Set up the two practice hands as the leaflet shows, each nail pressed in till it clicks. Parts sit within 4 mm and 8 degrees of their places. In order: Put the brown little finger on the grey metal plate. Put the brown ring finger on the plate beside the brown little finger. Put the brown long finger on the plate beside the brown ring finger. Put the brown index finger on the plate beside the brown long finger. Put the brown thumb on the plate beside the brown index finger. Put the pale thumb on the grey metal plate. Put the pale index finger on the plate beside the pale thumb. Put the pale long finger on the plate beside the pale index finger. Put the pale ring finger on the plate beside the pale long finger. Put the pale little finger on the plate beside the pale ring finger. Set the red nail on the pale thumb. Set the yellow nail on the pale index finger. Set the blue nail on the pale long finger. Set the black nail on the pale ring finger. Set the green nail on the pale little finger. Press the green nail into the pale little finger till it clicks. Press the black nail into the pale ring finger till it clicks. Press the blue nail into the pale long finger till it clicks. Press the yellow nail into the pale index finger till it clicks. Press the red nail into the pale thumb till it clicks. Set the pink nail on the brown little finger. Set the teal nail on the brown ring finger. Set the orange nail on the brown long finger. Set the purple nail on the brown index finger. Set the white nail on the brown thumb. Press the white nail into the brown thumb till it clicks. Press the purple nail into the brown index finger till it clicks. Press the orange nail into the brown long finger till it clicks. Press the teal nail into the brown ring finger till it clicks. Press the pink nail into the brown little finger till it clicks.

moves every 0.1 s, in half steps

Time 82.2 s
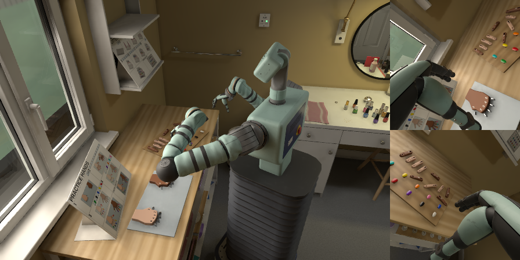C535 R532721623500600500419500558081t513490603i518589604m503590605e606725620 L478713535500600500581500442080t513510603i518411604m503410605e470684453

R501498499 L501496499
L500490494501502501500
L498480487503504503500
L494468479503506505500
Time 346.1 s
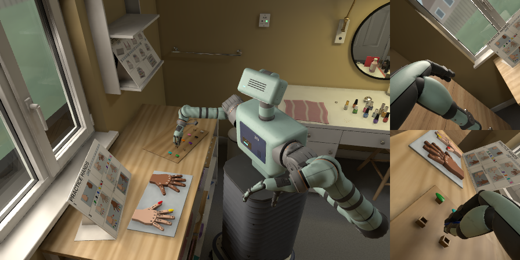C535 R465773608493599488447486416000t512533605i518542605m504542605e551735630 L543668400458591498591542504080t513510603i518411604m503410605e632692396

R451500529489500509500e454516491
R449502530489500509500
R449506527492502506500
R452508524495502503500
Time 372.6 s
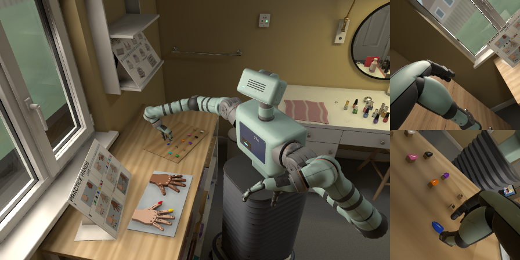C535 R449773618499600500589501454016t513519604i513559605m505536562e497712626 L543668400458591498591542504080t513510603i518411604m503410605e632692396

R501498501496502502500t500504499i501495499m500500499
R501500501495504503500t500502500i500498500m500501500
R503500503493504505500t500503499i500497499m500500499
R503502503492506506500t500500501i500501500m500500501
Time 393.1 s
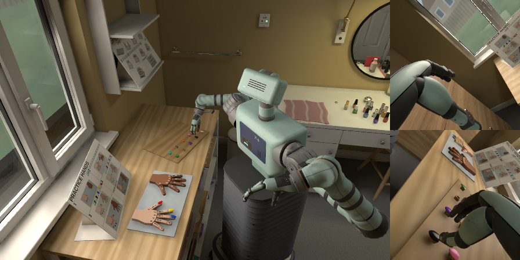C535 R494769632498600496447495415030t513518604i518560605m503561605e573713636 L543668400458591498591542504080t513510603i518411604m503410605e632692396

R504502520
hold
hold
hold
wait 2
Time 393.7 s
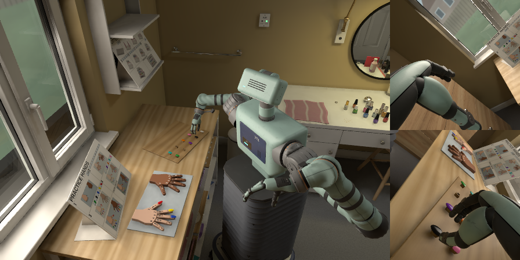C535 R495769634498600497446496416030t513518604i518560605m503561605e573713636 L543668400458591498591542504080t513510603i518411604m503410605e632692396

R497498497
hold
hold
hold
R500508500501498499500t500503500i500499500m500499500
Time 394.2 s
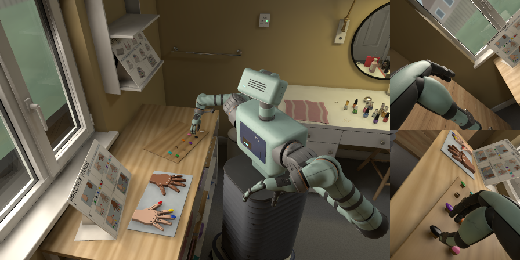C535 R494770633498600497446496416030t513518604i518560605m503561605e573714636 L543668400458591498591542504080t513510603i518411604m503410605e632692396

R500520500t500504500i500497500
R500530500t500502500i500499500
R500536500t500499500m500499500
R500530500t500499500
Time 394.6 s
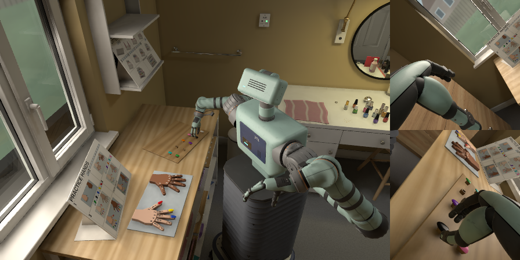C535 R494776633498600497447497415026t513520604i518559605m503560605e572717635 L543668400458591498591542504080t513510603i518411604m503410605e632692396

R500520500
R500510500
hold
hold
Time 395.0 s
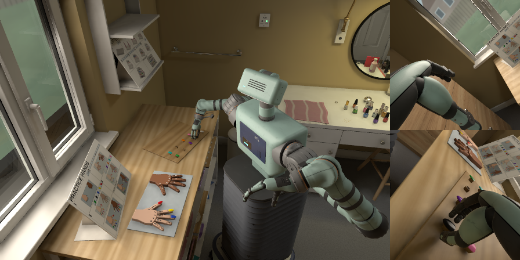C535 R494780633498600497447497415027t513520604i518559605m503559605e571719634 L543668400458591498591542504080t513510603i518411604m503410605e632692396

hold
Rt500505500i500495500m500495500
hold
R500496500500498500500t500505500i500495500m500495500
Rt500504500i500495500m500495500
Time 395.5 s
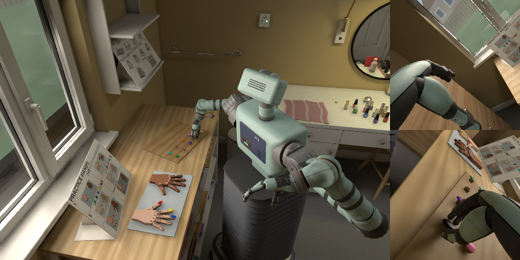C535 R494779633498600497447497415016t513525604i518554605m503554605e571719634 L543668400458591498591542504080t513510603i518411604m503410605e632692396

R500498500t500504500i500495500m500495500
Rt500504500i500495500m500495500
Ri500494500m500495500
Rt500503499i500498499m500499499
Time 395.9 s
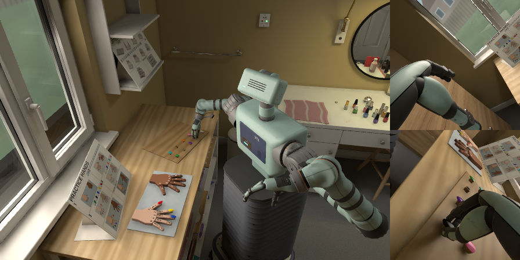C535 R494779633498600497448497415011t513526605i518550606m503549606e571719635 L543668400458591498591542504080t513510603i518411604m503410605e632692396

Rt500505498i500498499
hold
hold
Rt500504499
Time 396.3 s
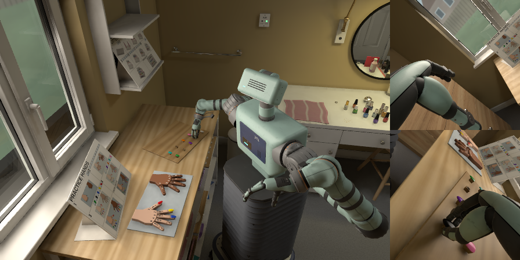C535 R494779633498600497448497415011t513527604i518550606m503551605e571719634 L543668400458591498591542504080t513510603i518411604m503410605e632692396

hold
hold
R500484500
R500468497
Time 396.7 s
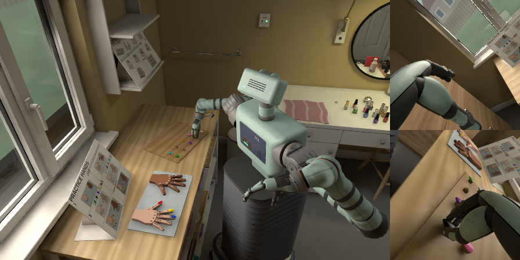C535 R494777633499600497447497415011t513527604i518550606m503551605e571718635 L543668400458591498591542504080t513510603i518411604m503410605e632692396

R495456482
R488452462
R479464436500498500500
R472476414500496500500
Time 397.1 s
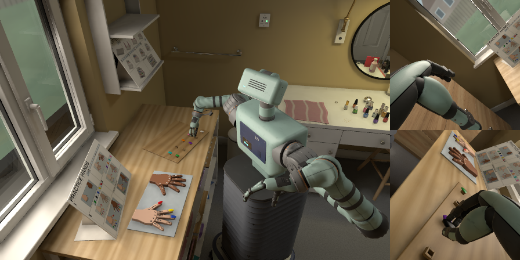C535 R491769622499600498448498414011t513527604i518550606m503551605e572714637 L543668400458591498591542504080t513510603i518411604m503410605e632692396

R470484401500496500500
R468490400499496501500e470518503
R468492397497496500500e459522504
R468492397497496500500e448522505
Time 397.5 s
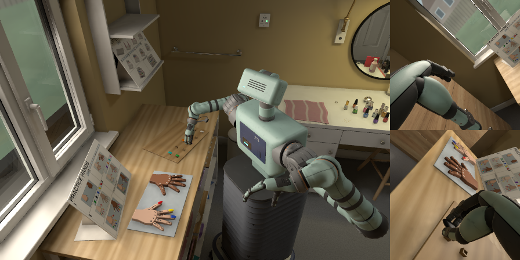C535 R484767600499600498451498413011t513527604i518550606m503551605e565716638 L543668400458591498591542504080t513510603i518411604m503410605e632692396

R470494398499496501500e441522504
R468494397499496501500e432524501
R468492397499496501500e423528496
R471492397500496500500e416532490
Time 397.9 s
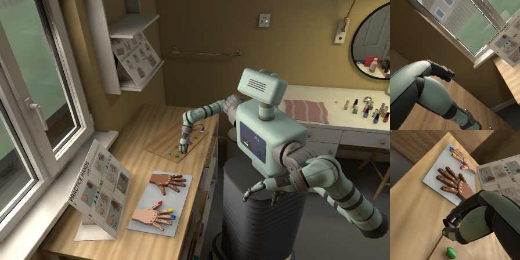C535 R477766577499600498454498411011t513527604i518550606m503551605e550721638 L543668400458591498591542504080t513510603i518411604m503410605e632692396

R472494395499496499500
R472494395497496500500
R474496397499496501500
R474496397499496501500e411544450
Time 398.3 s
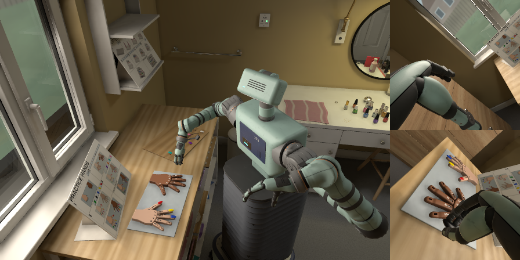C535 R471766553499600498456498410011t513527604i518550606m503551605e529728633 L543668400458591498591542504080t513510603i518411604m503410605e632692396

R477496397499496501500t501504499i499497499e414548437
R478498395499496501500e418544430
R479498394497496500500e423540421
R481498395497496500500e432538413
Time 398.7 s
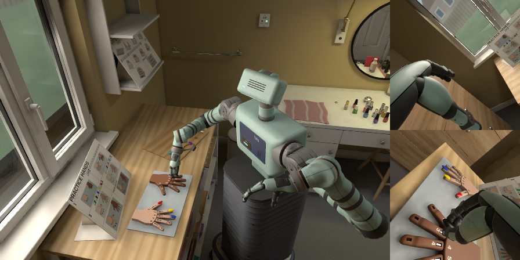C535 R466766530499600497459497409011t513527604i517550605m503551605e510738618 L543669400458591498591542504080t513510603i518411604m503410605e632692396

R484500395500496500500e439536409
R486502395500496500500e446530404
R486504395499496501500e456526402
R489504394499496501500e463520400
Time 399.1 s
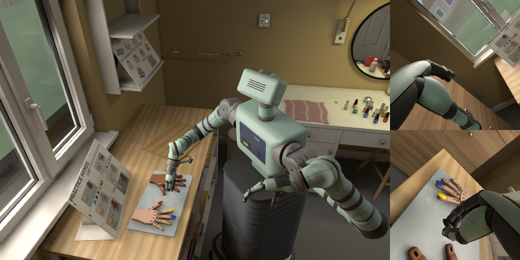C535 R463767506499600498461497408011t513527604i517550605m503551605e498745597 L543669400458591498591542504080t513510603i518411604m503410605e632692396

R492506394499496501500e468514400
R492508394499496501500e477510399
R494508396499496501500
R498508400499496501500
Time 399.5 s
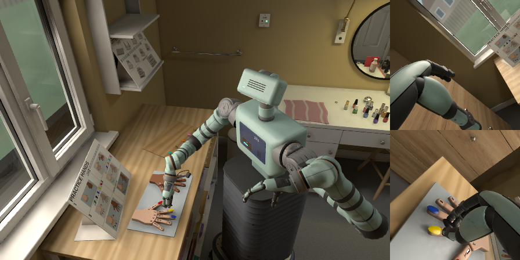C535 R461770482499600497464497407011t513527604i517550605m503551605e492747575 L543669400458591498591542504080t513510603i518411604m503410605e632692396

R502508411499496501500
R503508428
R502506446499498501500
R502504464
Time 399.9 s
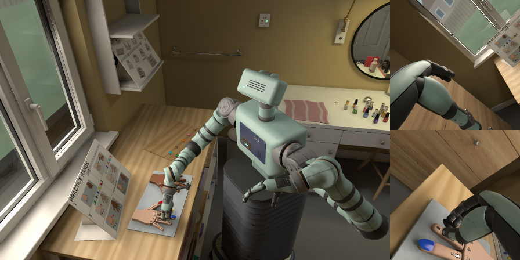C535 R462772467499600497466497406011t513527604i517550605m503551605e491745560 L543669400458591498591542504080t513510603i518411604m503410605e632692396

R502500483
R500498497
hold
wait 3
R502496504
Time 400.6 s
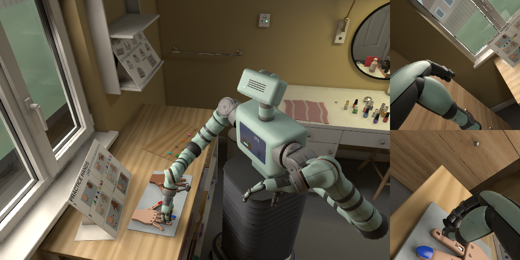C535 R462772466499600497466497406011t513527604i517550605m503551605e491745557 L543669400458591498591542504080t513510603i518411604m503410605e632692396

hold
hold
hold
R503500503500496500500
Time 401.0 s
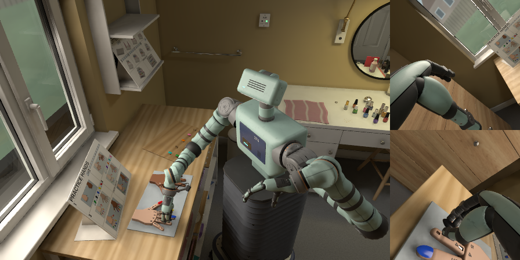C535 R462772466499600497466497406011t513527604i517550605m503551605e491745558 L543669400458591498591542504080t513510603i518411604m503410605e632692396

R503502505500494500500
R502502504500494500500
R502502504500492500500
R503504505500492500500
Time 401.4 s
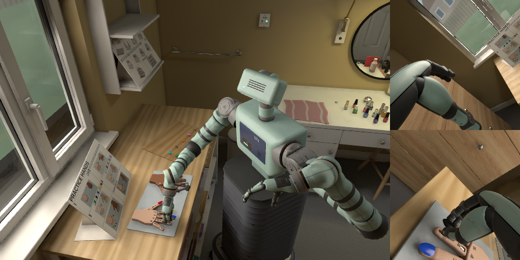C535 R462773466499600497472497404011t513527604i517550605m503551605e490745558 L543669400458591498591542504080t513510603i518411604m503410605e632692396

R502504507500492500500
R500504506499492499500
R502506504499492499500
R502508504500494500500
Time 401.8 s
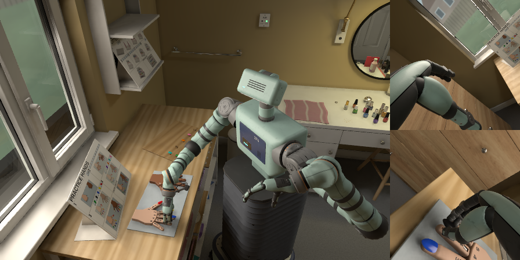C535 R462775467500600497477497403011t513527604i517550605m503551605e490745559 L543669400458591498591542504080t513510603i518411604m503410605e632692396

R503510503
R503510503
R501508501t500503499m500499500
R500504503
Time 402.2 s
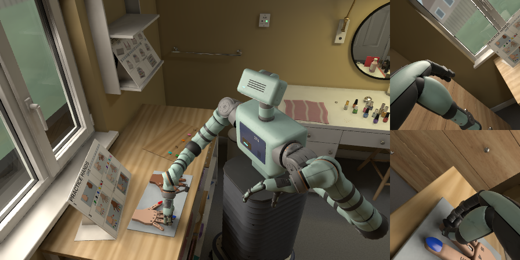C535 R463778467500600497478497403011t513527604i517550605m503551605e491745560 L543669400458591498591542504080t513510603i518411604m503410605e632692396

hold
hold
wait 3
R501498501
R501500501
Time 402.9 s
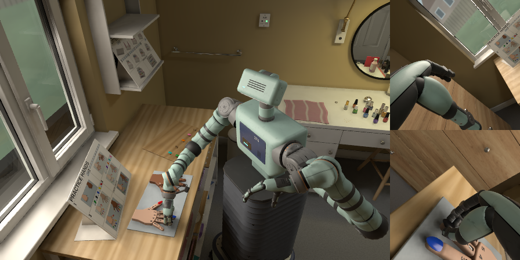C535 R463778467500600497478497403011t513527604i517550605m503550605e491745560 L543669400458591498591542504080t513510603i518411604m503410605e632692396

hold
R500500503
hold
hold
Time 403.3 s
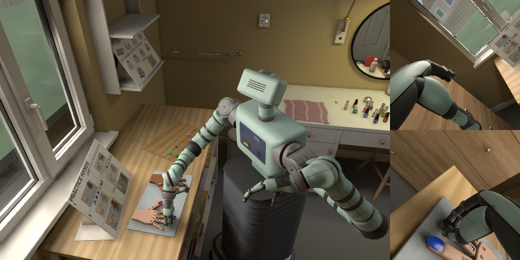C535 R462779467500600497478497403011t513527604i517550605m503551605e491745560 L543669400458591498591542504080t513510603i518411604m503410605e632692396

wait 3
R501500501
hold
hold
R500496503
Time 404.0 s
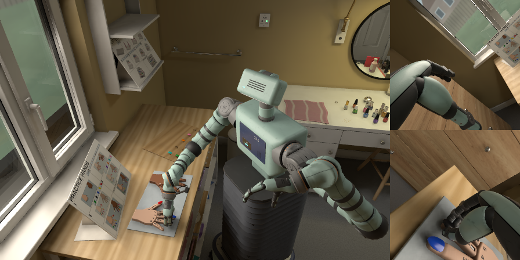C535 R463779467500600497478497403011t513527604i517550605m503551605e491745559 L543669400458591498591542504080t513510603i518411604m503410605e632692396

Rt500503500i500498499
Rt500501500i500499500m500499500
Rt500499500i500501500m500501500
Ri500502500m500502500
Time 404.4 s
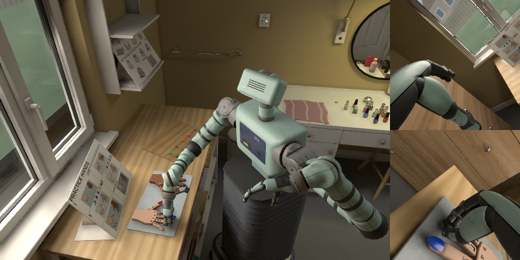C535 R462779467500600497478497403012t512526605i517551606m503551605e491745560 L543669400458591498591542504080t513510603i518411604m503410605e632692396

Rt500498500i500502500m500503500
Rt500497500i500503500m500503500
Ri500504500m500504500
Rt500499500
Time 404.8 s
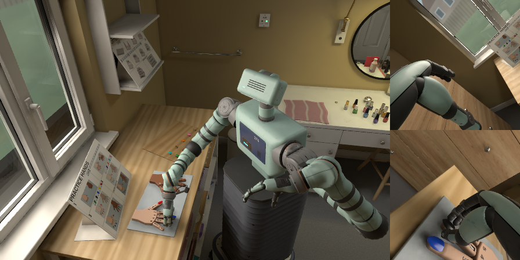C535 R462779467500600497478497403018t512523604i517554605m503554605e491745560 L543669400458591498591542504080t513510603i518411604m503410605e632692396

hold
hold
hold
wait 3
R502484504
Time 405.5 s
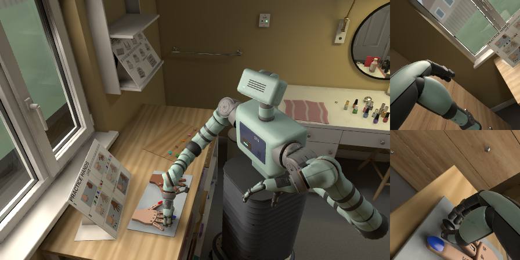C535 R463779467500600497478497403020t512523604i517556605m503556605e491745560 L543669400458591498591542504080t513510603i518411604m503410605e632692396

R500468506
R501454517500502500500
R502448534500504500500
R502458564500506500500
